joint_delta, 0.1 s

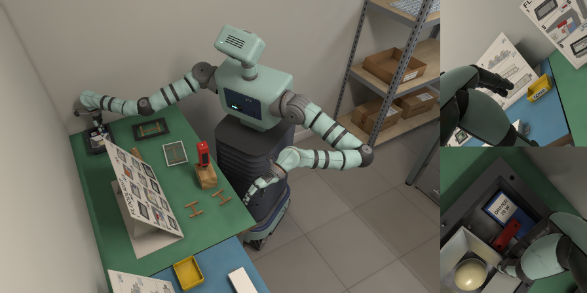R joints 75 38 94 51 -17 -127 98, 477 -614 44, 33 57 -75, -48 -59 -66, 0, tips 13 34 105, 14 43 105, 5 38 52. L joints 9 76 0 141 51 -60 67, 463 266 154, 44 -12 -89, -86 23 -45, 81, tips 13 10 103, 18 -89 104, 3 -89 105. Torso joints 190. Base. Camera 1102 611 1165, -56 -43 -71, -57 82 -4

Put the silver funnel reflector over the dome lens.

R494499501496502508499500t502510497i501496498m500500501 Lt500500500 B500500500
